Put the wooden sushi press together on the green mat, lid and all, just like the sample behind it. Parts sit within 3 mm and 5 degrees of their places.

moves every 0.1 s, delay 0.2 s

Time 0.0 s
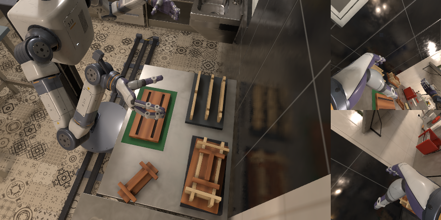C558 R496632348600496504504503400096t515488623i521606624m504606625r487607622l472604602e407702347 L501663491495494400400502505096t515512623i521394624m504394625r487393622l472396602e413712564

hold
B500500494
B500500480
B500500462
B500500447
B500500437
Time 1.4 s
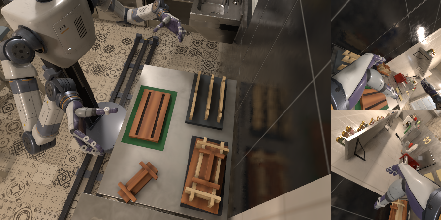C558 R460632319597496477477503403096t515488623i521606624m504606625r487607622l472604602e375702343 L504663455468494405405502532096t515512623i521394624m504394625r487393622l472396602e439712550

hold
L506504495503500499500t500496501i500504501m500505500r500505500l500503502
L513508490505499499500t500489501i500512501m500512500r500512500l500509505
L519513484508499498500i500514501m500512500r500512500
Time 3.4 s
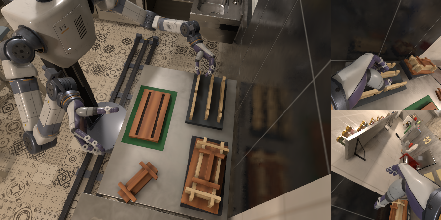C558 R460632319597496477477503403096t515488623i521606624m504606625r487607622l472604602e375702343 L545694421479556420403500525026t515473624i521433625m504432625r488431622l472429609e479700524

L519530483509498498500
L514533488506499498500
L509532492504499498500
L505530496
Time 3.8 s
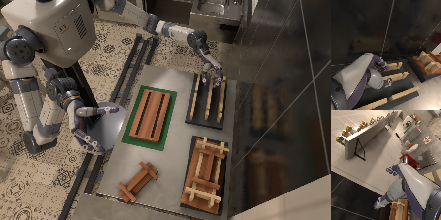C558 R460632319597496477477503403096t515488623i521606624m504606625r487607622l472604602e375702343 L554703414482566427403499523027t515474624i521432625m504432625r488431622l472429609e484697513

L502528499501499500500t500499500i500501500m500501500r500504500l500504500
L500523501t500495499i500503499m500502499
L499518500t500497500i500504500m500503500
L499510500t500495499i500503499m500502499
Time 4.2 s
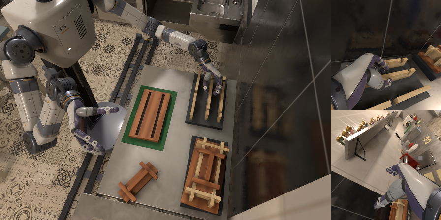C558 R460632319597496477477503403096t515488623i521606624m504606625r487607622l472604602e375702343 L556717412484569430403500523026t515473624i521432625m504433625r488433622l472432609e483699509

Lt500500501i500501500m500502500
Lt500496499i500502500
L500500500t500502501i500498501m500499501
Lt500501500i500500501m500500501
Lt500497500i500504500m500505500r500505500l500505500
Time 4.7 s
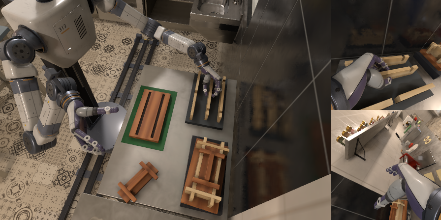C558 R460632319597496477477503403096t515488623i521606624m504606625r487607622l472604602e375702343 L556720412484569430403500522018t515468624i521436625m504436625r488435622l472433609e482701509

L501500500500500499500t500496500i500506500
Lt500496500i500506499m500506499r500505500l500505500
Lt500497500i500506500m500505500r500505500l500506500
Lt500499500i500505500m500505500r500505500l500506500
Lt500497499i500501499m500500499r500505500
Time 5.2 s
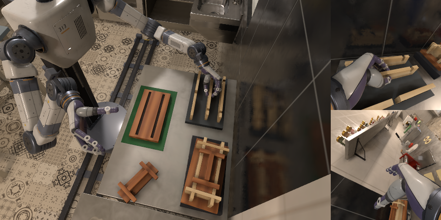C558 R460632319597496477477503403096t515488623i521606624m504606625r487607622l472604602e375702343 L556720412484569430403501522011t515466624i521441625m504440625r488440622l472438609e481701509

L500500500t501490497i500503498m500500499r500502499
Lt502483494i499505497m500501498r500503499
Lt502483494i499507498m500503499
Li499508497m500504498l501502499
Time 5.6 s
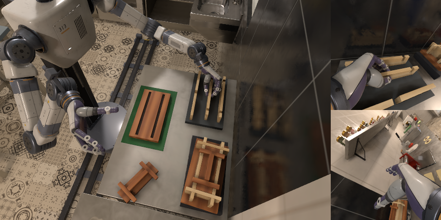C558 R460632319597496477477503403096t515488623i521606624m504606625r487607622l472604602e375702343 L556720412484569430403501522009t515467624i521443625m504442625r487443622l472443610e482701509

L500496500t501485495r501504498
L500489500
L499476500m500504499
L499463500l500501500
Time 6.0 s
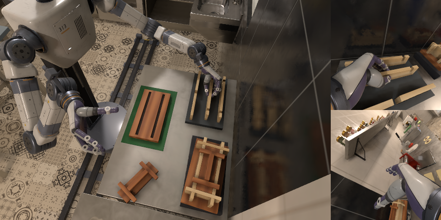C558 R460632319597496477477503403096t515488623i521606624m504606625r487607622l472604602e375702343 L556720412484569430403501523007t515465624i520442625m504442625r487443622l472443609e482701509

L492455498501500500500
L481456493i500509497r500501500
L467468487501501501500
L455482482501502501500
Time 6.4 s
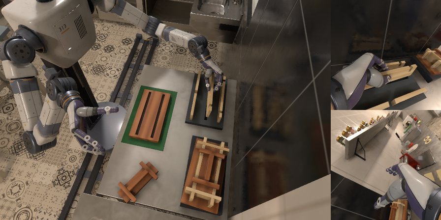C558 R460632319597496477477503403096t515488623i521606624m504606625r487607622l472604602e375702343 L555708411484570430403501522007t516465624i520442625m504443625r488444621l472445609e484697509

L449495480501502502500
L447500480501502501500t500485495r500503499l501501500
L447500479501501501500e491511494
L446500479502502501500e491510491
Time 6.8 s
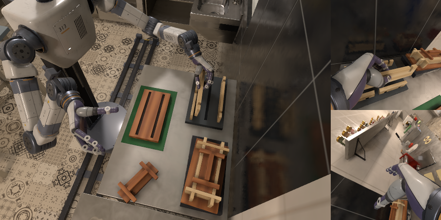C558 R460632319597496477477503403096t515488623i521606624m504606625r487607622l472604602e375702343 L540699405483571431403499524007t516464624i520442625m504443625r487444622l472444609e483699509

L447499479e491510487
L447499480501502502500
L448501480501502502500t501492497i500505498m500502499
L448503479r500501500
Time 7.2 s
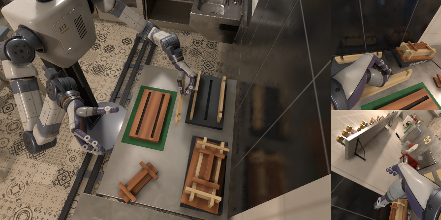C558 R460632319597496477477503403096t515488623i521606624m504606625r487607622l472604602e375702343 L518699397481572433403498525000t515456621i520447624m504445624r487446621l473445609e479704505

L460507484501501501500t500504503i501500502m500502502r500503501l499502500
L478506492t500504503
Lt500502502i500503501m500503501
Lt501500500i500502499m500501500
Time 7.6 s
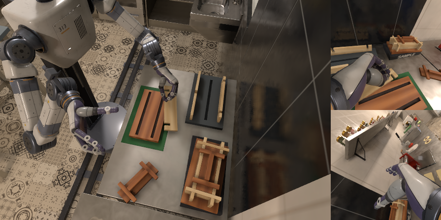C558 R460632319597496477477503403096t515488623i521606624m504606625r487607622l472604602e375702343 L499700390479572434404496527000t515456622i521446625m504447624r487448621l473446609e473709499

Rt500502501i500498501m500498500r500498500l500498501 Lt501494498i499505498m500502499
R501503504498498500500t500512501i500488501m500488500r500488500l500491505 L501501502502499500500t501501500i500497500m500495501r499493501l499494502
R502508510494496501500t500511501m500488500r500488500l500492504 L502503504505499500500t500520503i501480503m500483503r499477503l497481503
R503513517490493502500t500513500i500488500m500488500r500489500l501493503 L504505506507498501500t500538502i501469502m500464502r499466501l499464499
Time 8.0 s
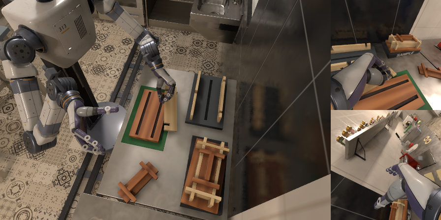C558 R460632319597496477477503403096t515488623i521605624m504606625r487606622l472604603e375702343 L497701389478572434404496527000t515459624i521448625m504449625r487449622l472447609e473709498

R505517522487491503500t500511500i500489500m500488500r500488500l501489503 L505507508509498502500t500538500i499468500m500463499r500467499l501471498
R505519526485489503500t500513500i500488500m500488500r500488500l500487502e464506505 L506508510510498502500i499477498r501479497l501481497
R506520527484488503500t500514500i500489500m500488500r500488500l499489500e463504504 L506508511512498502500i499487498r501488498l502490496
R506520528484488503500t500512500i500489500m500488500r500488500e465502504 L507509512513497502500r501495499
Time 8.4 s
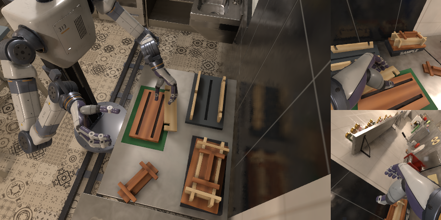C558 R462637325599496485485491402070t515504624i521589626m504590625r488591622l473590609e367705345 L499703392479577440403492524058t515490626i522419628m504416627r486417624l470415610e475708498

R506521528484488503500t500510500i500488500m500488500r500488500l500492499e470501505 L508509512513497502500
R506521528484488503500t500509500i500493500m500490500r500490500l500495500e472499504 L508510512513497502500
R507520527484488503500t500502500i500494500m500495500l500495500e476497503 L508510512513497502500
R507519527485488503500t500503500m500497500l500496500e480496501 L507510511513497502500
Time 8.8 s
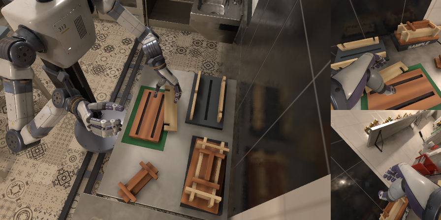C558 R464645337600499502501470405040t515519624i521574626m504574625r488575622l472577609e354707346 L501707397478585453403486519080t515501625i521406626m504406625r487405622l473408608e478705496

R506520527485489503500t500503499i500497499e483495500 L508510511513498502500
R506520527484488503500t500501500i500499500l500499500e485495499 L508510511514498502500
R507519527484488504500t500505499i500497499m500498499l500499500e489494498 L508510511513497501500
R507520527484488504500t500499500i500501500m500499500e492493496 L507510511513497501500
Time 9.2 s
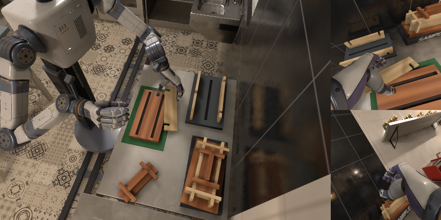C558 R467653349598505517518451415029t515524624i521568625m504568625r488569622l473571609e346706347 L504711402477592468403480512080t515501625i521406626m504406625r487405622l473408608e481702494

R507520528485489503500t500501500i500501500e495493494 L507510511512497502500
R507519528484489503500t500499501e497492492 L506508510511498502500
R507518527484488503500m500501500 L506507509509498501500
R507518527484488503500 L505506507508498501500
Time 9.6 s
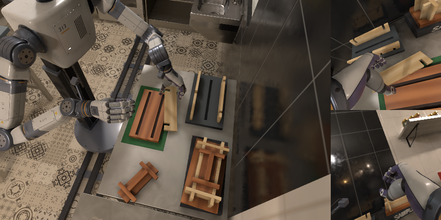C558 R469661360594515530533435432026t515526624i521567625m504567625r488569622l472570609e342703346 L507715407476596483403476504080t515501625i521406626m504406625r487405622l473408608e483699491

R507519528485488503500 L504506506506498501500
R507519528485489503500 L502503503504500501500
R507519528484488504500 L501501502502500500500
R507519528484488504500
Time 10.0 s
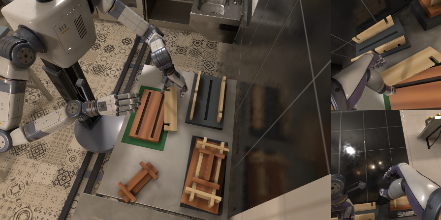C558 R472669372588527540545424453027t515526625i521568625m504568625r488569622l472570609e344700342 L509718411475596493403475499080t515501625i521406626m504406625r487405622l473408608e484697490

R507519528484488504500 L500500500
R507518528485489503500
R507517526485489503500
R505514522488491503500
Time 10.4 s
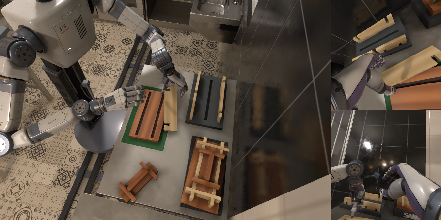C558 R474677383579540546554419479027t515526625i521568625m504568625r488569622l472570609e349694336 L510718411475597495403475499080t515501625i521406626m504406625r487405622l473408608e484697490

R504510516491493502500
R502506509
hold
hold
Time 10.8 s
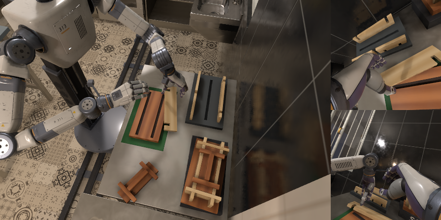C558 R476683392572551548558419500027t515526625i521568625m504568625r488569622l473570609e356687330 L510718411475597495403475499080t515501625i521406626m504406625r487405622l473408608e484697490

hold
L501504498502501502500
L502508497503502504500
L500515496503502503500
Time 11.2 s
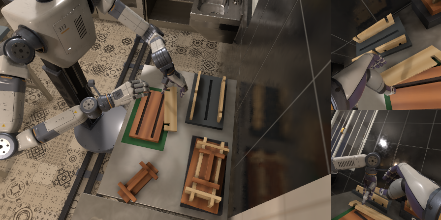C558 R477684393571551548558419501027t515526625i521568625m504568625r488569622l473570609e357686330 L510718411475597495403474499080t515501625i521406626m504406625r487405622l473408608e484697490

L497519498502502502500
R500500500499500500500 L494520499
L496514500
L497508500
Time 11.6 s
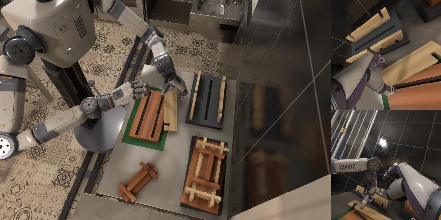C558 R477684393571551548558419501027t515526625i521568625m504568625r488569622l472570609e357686330 L509724410470595500405470500080t515501625i521406626m504406625r487405622l473408608e483697488

hold
hold
Lt500495500i500505500m500506500r500505500l499506501
Lt500489500i500511500m500512500r500511500l499506501
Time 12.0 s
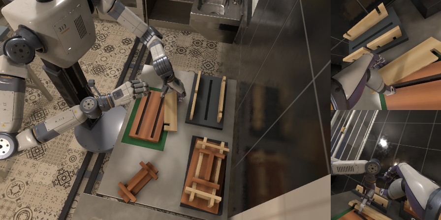C558 R477684393571552548558419502027t515526625i521568625m504568625r488569622l472570609e357686330 L508727410470596499404470500080t515501625i521406626m504406625r487405622l473408608e482699489

Li500511500m500512500r500512500l500504500
Lt500490500i500510500m500505500r500510500l500499499
L500501500t500497500i500504500m500499500r500505500l499497498
Li500501500m500502500r500501500l499502498
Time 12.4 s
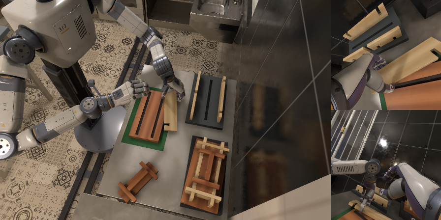C558 R477684393571552548558419502027t515526625i521568625m504568625r488569622l473570609e357686330 L508727410470596499404470500061t515492625i521415626m504416626r488415622l473417611e482699489

Lt500487499i500505499m500505499r500502500
L500500500t501476497i500511499m501508499
Lt501474496i500512498r500503499
Lt501473495i500515498m500510498r500504499l500502500
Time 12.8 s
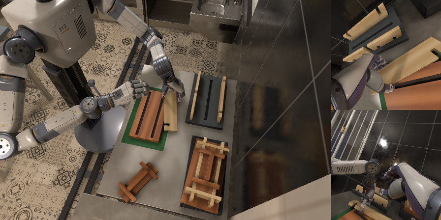C558 R477684393571552548558419502027t515526625i521568625m504568625r488569622l472570609e357686330 L508727410470596499404470501058t515491625i521418625m504418625r487418622l473420609e482699489

Ll500503500
L500500500
Lt501474496
hold
Lt500476497i500514499m501509499
Lt500477497i500513499
L500499500t500478497i500512499m500508499
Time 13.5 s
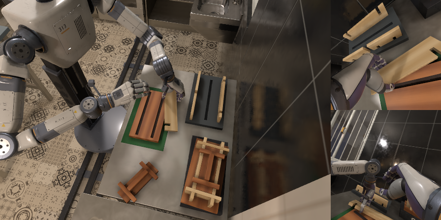C558 R477684393571552548558419502027t515526625i521568625m504568625r488569622l473570609e357686330 L508727410470596499404470501057t516490624i521418625m504418625r487418621l473423609e482699489

L500492500t500478497r501503500
L500482500t500479497
L500469501498502502500i500511499
L499461503496504505500e514482503
L499464507494508509500e518479513
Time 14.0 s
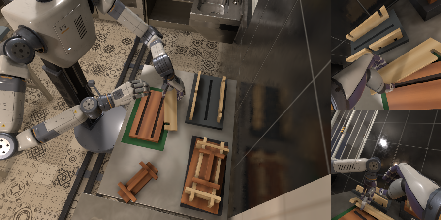C558 R477684393571552548558419502027t515526625i521568625m504568625r488569622l472570609e357686330 L508723410470595499405470501057t516490624i521418625m504418625r488418621l473423609e483698488

R501500502 L498474509492510511500e516482520
R505504511 L497483510491511513500e512488523
R511508520 L497484509491511513500e510488523
R517514531 L498486509491511513500e509488522
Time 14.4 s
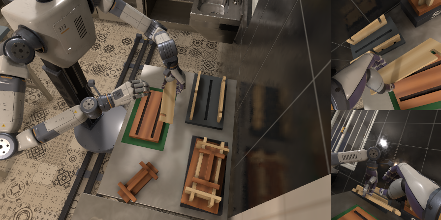C558 R477684394571552548558419502027t515526625i521568625m504568625r488569622l472570609e357686330 L507710413459591495409460514057t516490624i521418625m504418625r488418621l473423609e488691492

R521516536 L499487508491510512500e505492517
R519514533e532517513 L499490507493508509500
R514510526 L498493505495506507500
R507506513 L499496502t499478497i500512499m501508499r500503500
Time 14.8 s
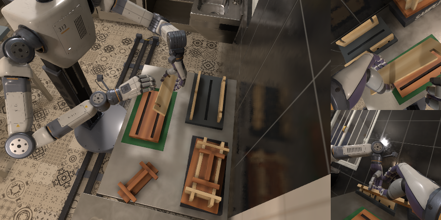C558 R484689406571552548558419502027t515526625i521568625m504568625r488569622l473570609e367692334 L505705416443582492421448532057t516490624i521418625m504418625r488418621l473423609e492687500

hold
hold
R499500500
hold
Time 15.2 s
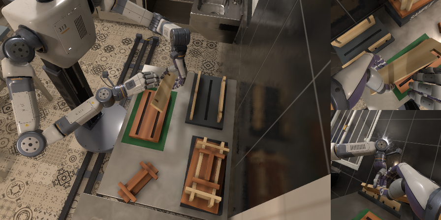C558 R486691411571552548558419502027t515526625i521568625m504568625r488569622l473570609e374696337 L505703417440579492424446536057t515490624i521418625m504418626r488418622l473423609e492687501

R504503498501500500500
R510507494503500500500
R515512490503500499500
R517513490
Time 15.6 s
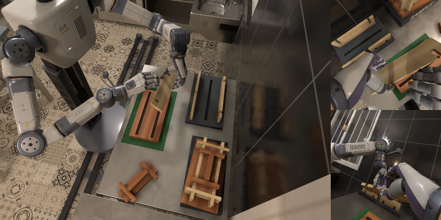C558 R487692410571551548558419501027t515526625i521568625m504568625r488569622l473570609e374696337 L505703417440579492424446536057t515490624i521418625m504418626r488418622l473423609e492687501

R517513491501500500500
R515510494
R510507496
R504503498
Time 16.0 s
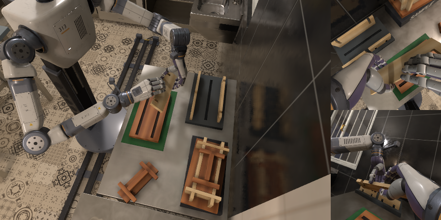C558 R494697407571550549558418499027t515526625i521568625m504568625r488569622l472570609e375701341 L505703417440579492424446536057t515490624i521418625m504418626r488418622l473423609e492687501

hold
hold
Rt500506500i500496500m500495500r500495500l500495500
hold
Rt500506500i500496500m500495500r500494500l500495500
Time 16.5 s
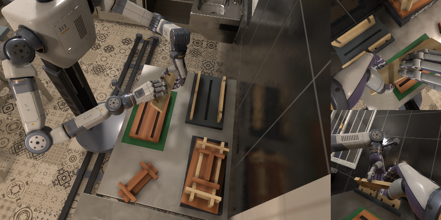C558 R495698406571550550558418499027t515526625i521568625m504568625r488569622l472570609e376703343 L505703417440579492424446536057t515490624i521418625m504418626r488418622l473423609e492687501

Rt500506500i500496500m500495500r500494500l500495500
Rt500505500i500496500m500495500r500494500l500495500
Rt500506500i500495500m500495500r500494500l500495500
Rt500500499i500495500m500495500r500494500l500495500
